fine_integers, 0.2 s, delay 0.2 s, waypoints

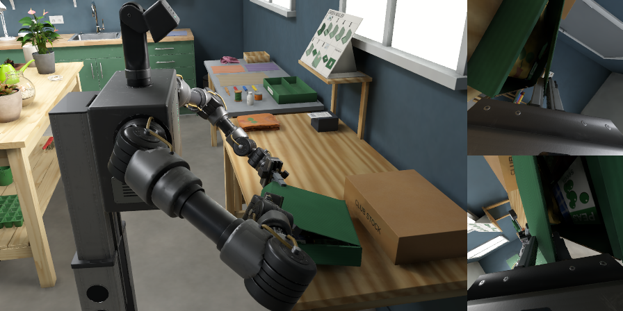R 400 -33 980, 31 79 -53, -32 -44 -84, 31. L 461 222 935, 25 -97 -6, 27 1 96, 8. Base. Camera 222 -1112 1658, 5 91 -41, 100 -7 -2
39954,-3347,98008,-20611,5408,-1367,3117,46144,22152,93505,15778,4145,-76,791,0,0,0

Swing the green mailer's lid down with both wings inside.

41525,-4595,97525,-20768,4717,-749,2846,45776,21322,93732,15934,4811,375,661,0,0,-14
